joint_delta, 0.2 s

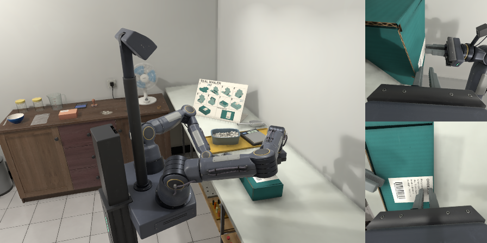R joints 32 67 65 76 -77 85 -38, 576 -220 91, 0 0 -100, 96 -27 0, 12. L joints 17 85 40 111 -37 -45 35, 479 -152 96, 56 -82 -9, 5 -8 100, 14. Torso joints 582. Base. Camera -325 -1045 935, 41 81 -43, 88 -47 -4

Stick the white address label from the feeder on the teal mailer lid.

R527493510572493488545500 L544453498582499482492500 T501 B500500500
